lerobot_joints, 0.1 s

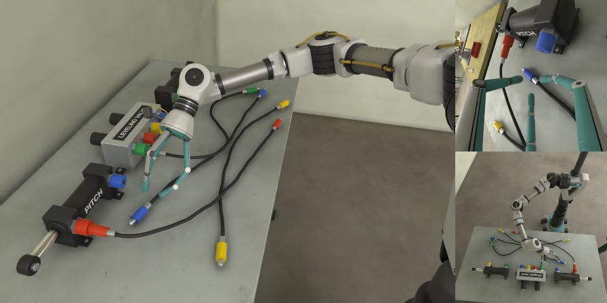R joints 75 52 -86 77 -50 51 -74, 666 -114 50, 19 74 -65, -16 -62 -76, 39, tips 0 -26 199, 22 13 199, -23 13 199. Torso joints 299. Base. Camera 340 445 644, 19 -77 -61, -97 -24 0
{"j1.pos": 75.2, "j2.pos": 52.1, "j3.pos": -86.2, "j4.pos": 76.6, "j5.pos": -50.3, "j6.pos": 51.1, "j7.pos": -73.6, "grip.pos": 23, "thumb_x.pos": 0.0, "thumb_y.pos": -26.3, "thumb_z.pos": 199.4, "index_x.pos": 22.2, "index_y.pos": 13.1, "index_z.pos": 199.2, "middle_x.pos": -22.8, "middle_y.pos": 13.1, "middle_z.pos": 198.9, "t1.pos": 299.1, "forward.pos": 0.0, "left.pos": 0.0, "turn_left.pos": 0.0}

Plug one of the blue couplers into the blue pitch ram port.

{"j1.pos": 74.2, "j2.pos": 49.0, "j3.pos": -86.4, "j4.pos": 74.6, "j5.pos": -50.6, "j6.pos": 49.9, "j7.pos": -74.0, "grip.pos": 23, "thumb_x.pos": 0.0, "thumb_y.pos": -26.2, "thumb_z.pos": 199.2, "index_x.pos": 22.7, "index_y.pos": 13.2, "index_z.pos": 199.2, "middle_x.pos": -23.4, "middle_y.pos": 13.8, "middle_z.pos": 198.8, "t1.pos": 299.0, "forward.pos": -0.1, "left.pos": 0.0, "turn_left.pos": 0.0}
